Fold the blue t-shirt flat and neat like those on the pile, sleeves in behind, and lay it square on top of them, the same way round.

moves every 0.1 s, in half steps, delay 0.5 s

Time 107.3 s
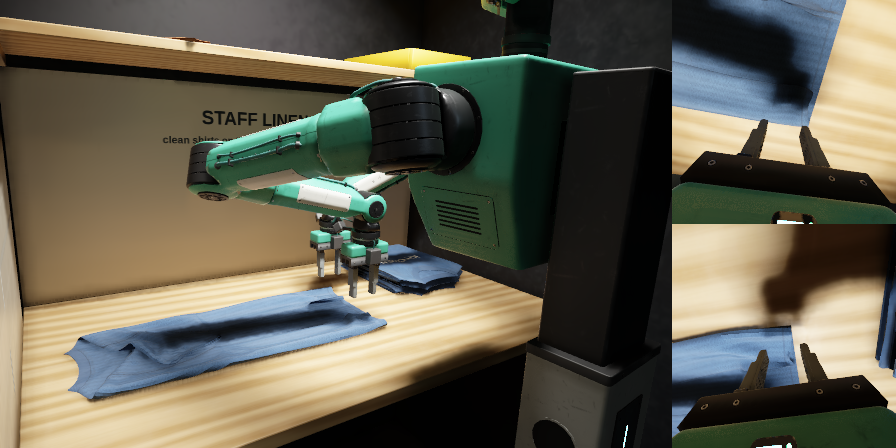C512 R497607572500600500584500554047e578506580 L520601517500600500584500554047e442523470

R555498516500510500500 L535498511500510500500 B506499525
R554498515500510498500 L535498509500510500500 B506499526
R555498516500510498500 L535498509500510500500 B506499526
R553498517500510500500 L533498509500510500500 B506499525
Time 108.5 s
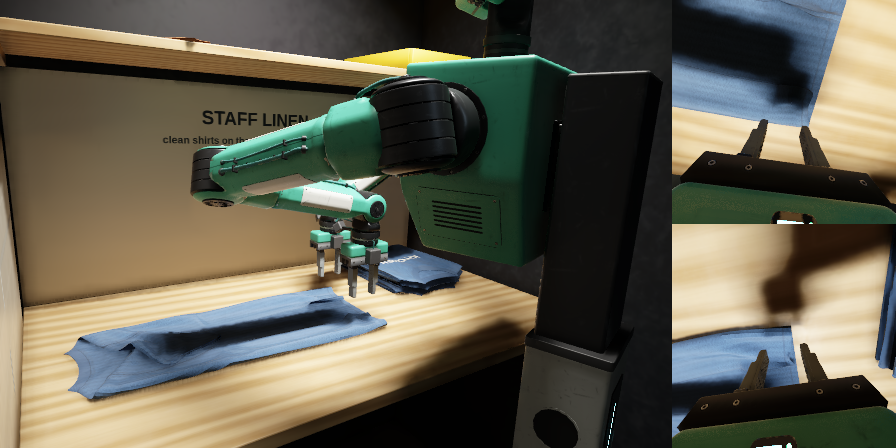C512 R497607572500600500584501554047e569499597 L519600517500600500584500554047e446525464

R544498513500508498500 L526498506500508500500 B505500521
R539498512500506498500e528494508 L526498506500508500500 B505500520
R537498510500508500500 L524500505500508500500e515498521 B505499519
R537498510500508500500 L524500505502508500500 B504499518
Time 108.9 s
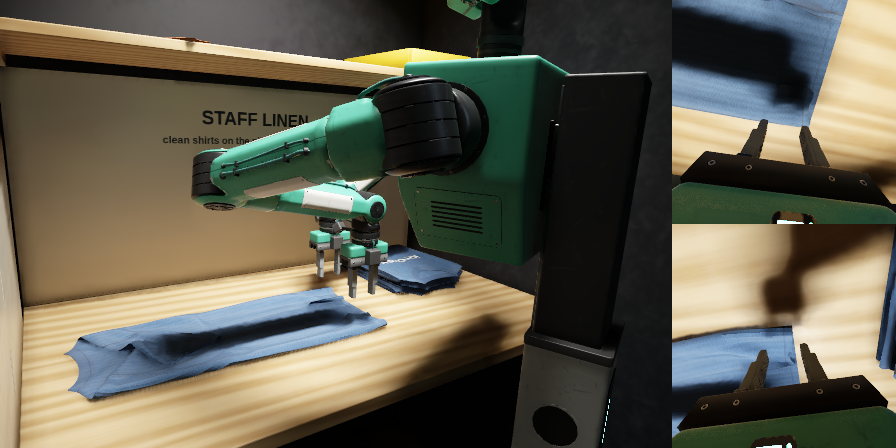C512 R497607572499600500584500554047e566498603 L519601517500600500584500554047e447527461

R538498512500506500500 L524498507502506500500 B504499517
R535498509502506500500 L522498505500506500500 B503500515
R530496508502506500500 L519496504500506500500 B503500514
R528498506 L517498502500506500500 B503500513
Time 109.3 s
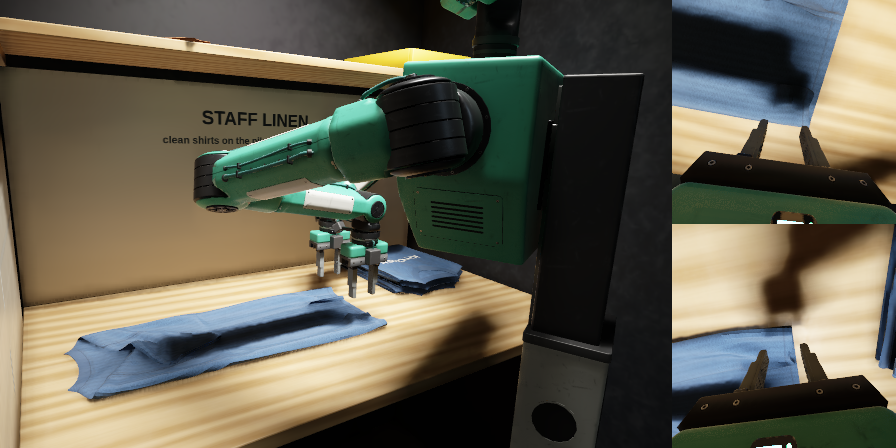C512 R497607572500600500584500554047e564497605 L519601517500600500584500554047e448527459

R524498505500504500500 L515498503 B503499512
R522500505500504500500 L515500503500504500500 B503499511
R520498506500504500500 L513498501500504500500 B502499509
R517498504500504500500 L510498500 B502500508
